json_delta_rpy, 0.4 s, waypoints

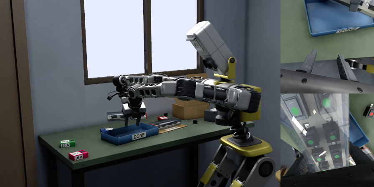R 435 -338 133, -27 4 -96, -12 -99 0, 89. L 480 -150 130, 0 -47 -88, -100 -1 0, 50. Base. Camera 910 1453 557, -28 -95 -16, -96 29 -3

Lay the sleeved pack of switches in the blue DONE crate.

{"right": {"position": {"x": -15.4, "y": -17.7, "z": -34.6}, "rotation": {"roll": 0.0, "pitch": 0.6, "yaw": 26.9}, "grip": 0.79}, "left": {"position": {"x": 0.0, "y": 0.2, "z": 0.3}, "rotation": {"roll": 0.1, "pitch": 0.0, "yaw": 0.0}}, "base": {"forward": -0.1, "left": 0.1, "turn_left": 0.0}}
